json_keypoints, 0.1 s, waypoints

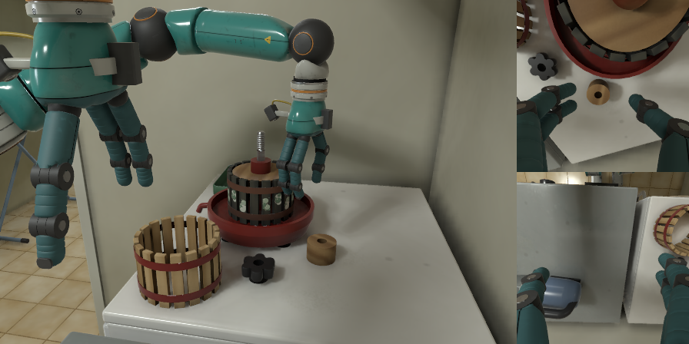R 435 -62 251, 0 0 -100, 0 100 0, 126, tips 0 -75 146, 12 74 147, -12 74 147. L 620 299 136, 0 0 -100, 51 86 0, 63, tips 0 40 146, 12 -39 147, -12 -40 146. Base. Camera 605 -362 394, -10 93 -34, 99 10 0
{"right": {"points": [435.0, -62.1, 370.9, 434.8, -135.0, 250.8, 435.1, 11.1, 251.0], "thumb": [0.0, -74.9, 145.6], "index": [11.5, 73.6, 146.7], "middle": [-11.5, 73.6, 146.7]}, "left": {"points": [619.0, 299.1, 256.4, 640.6, 334.3, 136.3, 598.4, 263.1, 136.4], "thumb": [0.0, 40.4, 145.8], "index": [11.5, -39.5, 146.6], "middle": [-11.5, -39.6, 146.5]}, "base": [0.0, 0.0, 0.000]}

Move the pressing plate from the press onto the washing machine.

{"right": {"points": [434.9, -62.2, 371.1, 434.8, -135.1, 251.0, 435.1, 11.0, 251.2]}, "left": {"points": [582.1, 329.6, 302.3, 610.6, 358.9, 182.2, 553.7, 299.2, 182.4], "thumb": [0.0, 39.8, 144.9], "index": [11.5, -39.1, 146.6], "middle": [-11.5, -39.3, 146.5]}, "base": [-0.2, 0.3, 0.000]}
